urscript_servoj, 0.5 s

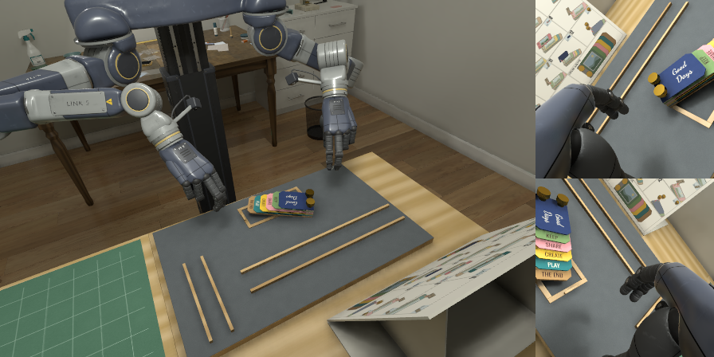R joints 56 88 -96 127 56 -63 55, 404 -118 117, -1 0 -100, 91 42 -1, 73, tips 15 3 124, 24 91 125, 6 91 125, -10 40 66, -22 39 60. L joints 75 61 -79 125 60 -79 16, 414 210 122, 0 0 -100, -90 43 0, 85, tips 15 3 124, 24 -95 126, 6 -98 125, -10 -40 66, -21 -39 59. Torso joints 528. Base. Camera 955 -198 571, -73 31 -61, 44 90 -6
servoj([0.9795, 1.5426, -1.6694, 2.2207, 0.9809, -1.0917, 0.9528]) # right
rq_move(61) # right
set_thumb([0.015, 0.003, 0.124]) # right
set_index([0.024, 0.091, 0.125]) # right
set_middle([0.006, 0.091, 0.125]) # right
set_ring([-0.010, 0.040, 0.066]) # right
set_little([-0.022, 0.039, 0.060]) # right
servoj([1.3094, 1.0634, -1.3726, 2.1736, 1.0470, -1.3790, 0.2710]) # left
rq_move(30) # left
set_thumb([0.015, 0.003, 0.124]) # left
set_index([0.024, -0.095, 0.126]) # left
set_middle([0.006, -0.098, 0.125]) # left
set_ring([-0.010, -0.040, 0.066]) # left
set_little([-0.021, -0.039, 0.059]) # left
set_torso([0.528])
set_base([0.000, 0.000, 0.0000])

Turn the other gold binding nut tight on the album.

servoj([0.9806, 1.5423, -1.6699, 2.2222, 0.9797, -1.0919, 0.9534]) # right
set_little([-0.021, 0.039, 0.059]) # right
servoj([0.9624, 1.0604, -1.3786, 2.0194, 0.9773, -1.3621, 0.4569]) # left
rq_move(84) # left
set_thumb([0.015, -0.008, 0.125]) # left
set_index([0.024, -0.089, 0.126]) # left
set_middle([0.006, -0.090, 0.125]) # left
set_little([-0.021, -0.040, 0.058]) # left
set_base([0.000, 0.000, -0.0002])
